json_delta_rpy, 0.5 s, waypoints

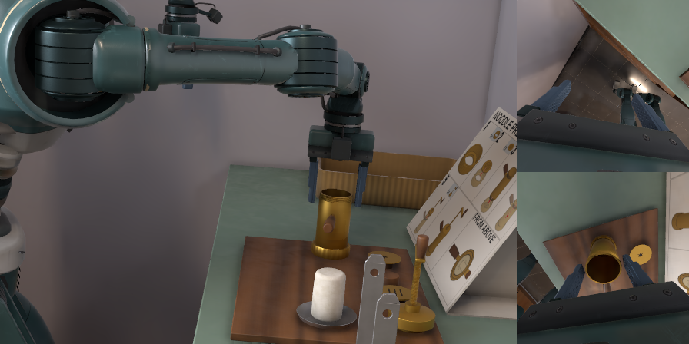R 555 -39 917, 0 0 -100, 88 -47 0, 70. L 415 424 1049, 0 0 -100, 0 -100 0, 110. Base. Camera -181 -1300 1328, 41 88 -25, 91 -40 7

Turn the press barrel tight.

{"right": {"position": {"x": 0.3, "y": 0.9, "z": 3.5}, "rotation": {"roll": -0.1, "pitch": -0.5, "yaw": 19.4}}, "left": {"position": {"x": 0.0, "y": -0.1, "z": 0.1}}, "base": {"forward": -0.1, "left": -0.1, "turn_left": 0.0}}
